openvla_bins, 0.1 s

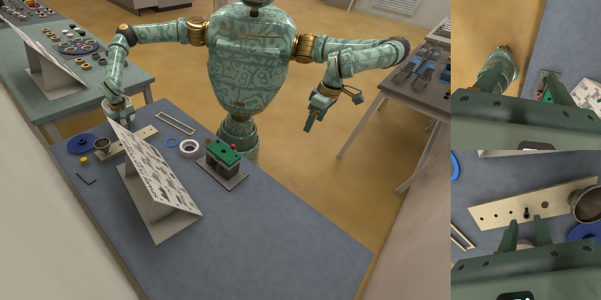R -460 -100 1006, -7 68 73, -69 49 -53, 30. L 309 -95 760, -7 68 73, -70 49 -52, 81. Base. Camera 792, 7 -68 -73

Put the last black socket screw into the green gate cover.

128 128 128 128 128 128 69 128 128 128 128 128 128 189 128 128 128
